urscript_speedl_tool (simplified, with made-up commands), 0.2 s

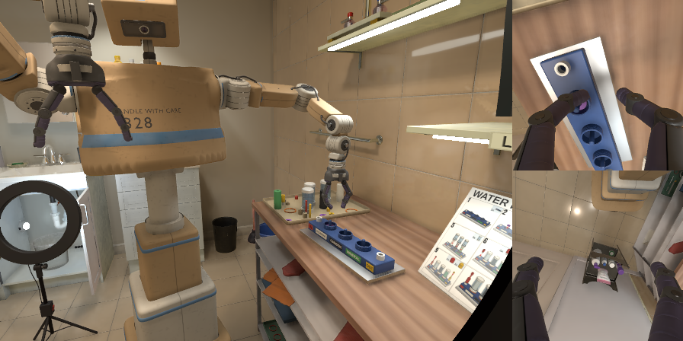R -333 46 540, 0 100 0, 86 0 52, 126, tips 0 -74 146, 0 74 147. L 297 368 1006, 0 100 0, 99 0 14, 32, tips 0 31 146, 0 -18 147. Base. Camera 1286, 0 22 98, 100 2 0

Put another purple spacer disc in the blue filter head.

right: speedl(in_tool([0.000, 0.000, 0.000, 0.00, 0.00, 0.00]), a=5)
right: rq_move(0)
right: set_thumb([0.000, 0.000, 0.000])
right: set_index([0.000, 0.000, 0.000])
left: speedl(in_tool([0.150, 0.016, -0.003, 0.00, -0.01, 0.15]), a=5)
left: rq_move(209)
left: set_thumb([0.000, -0.012, -0.001])
left: set_index([0.000, 0.018, -0.005])
set_base([0.000, 0.000, 0.00])
